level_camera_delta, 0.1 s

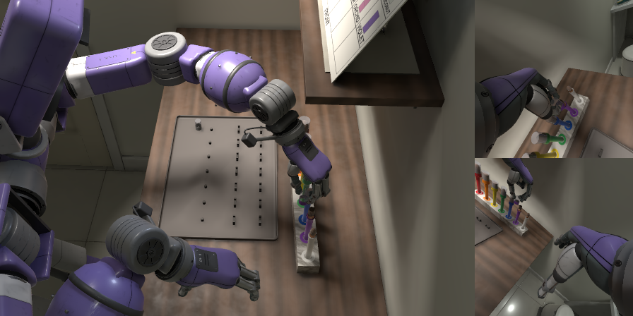R -43 793 376, 0 100 0, 99 0 14, 96, tips 15 -12 123, 21 106 124, 4 106 125, -13 107 122. L 134 854 619, -1 100 0, -80 -1 59, 12, tips 15 -35 124, 24 -63 125, 6 -59 124, -10 -42 56. Base. Camera 1055, -1 77 64, 100 1 0

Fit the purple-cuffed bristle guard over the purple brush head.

R500501500500500500500 L517502490500498499488t501490496i499506498m500503499r500500501 B500500500
